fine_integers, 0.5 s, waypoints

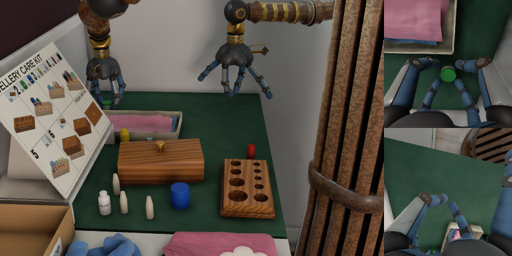R 505 -28 100, 0 0 -100, -32 95 0, 10, tips 0 -15 179, 146 0 157, 0 15 179, -146 0 157. L 799 340 42, 0 -1 -100, -15 99 -1, 57, tips 0 38 179, 38 0 179, 0 -39 179, -39 0 179. Base. Camera -606 882 652, 75 -49 -44, -55 -83 -1
50495,-2798,10014,-5099,30969,-1,973,0,-1459,17869,14556,-1,15722,10,1474,17888,-14584,-33,15711,79942,33973,4247,2369,-31286,86,5744,0,3837,17895,3822,-16,17902,-26,-3867,17893,-3877,2,17872,0,0,0

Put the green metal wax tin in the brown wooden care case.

50494,-2787,10011,-5241,30959,-40,966,0,-1536,17946,14569,-1,15777,10,1501,17880,-14591,-34,15702,79913,33964,4256,2494,-31338,99,4252,0,2991,17896,2926,-16,17912,-26,-3070,17901,-3125,2,17880,24,4,-2
